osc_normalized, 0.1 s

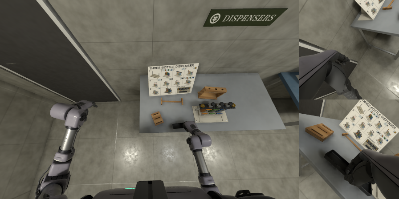R 293 -301 45, 0 0 -100, 98 21 0, 0, tips 15 40 124, 21 53 125, 5 51 124, -11 40 60, -27 38 54. L 394 404 240, -22 22 -95, -92 26 28, 96, tips 15 12 123, 26 -105 124, 5 -106 125, -16 -106 122, -40 -102 103. Base. Camera 216 -2 916, 36 -1 -93, -3 -100 0

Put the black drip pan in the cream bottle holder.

[0.030, -0.154, 0.002, 0.008, 0.007, -0.007, 1.00, 0.000, 0.000, 0.000, 0.000, 0.000, 0.000, 0.000, 0.000, 0.000, 0.000, 0.006, -0.009, 0.000, 0.000, 0.000, 0.000, 0.000, 0.000, 0.000, 0.000, 0.000, -1.00, 0.000, 0.000, 0.000, 0.000, 0.000, 0.000, 0.000, 0.000, 0.000, 0.000, 0.000, 0.000, 0.000, 0.000, 0.000, 0.000, 0.000, 0.000]
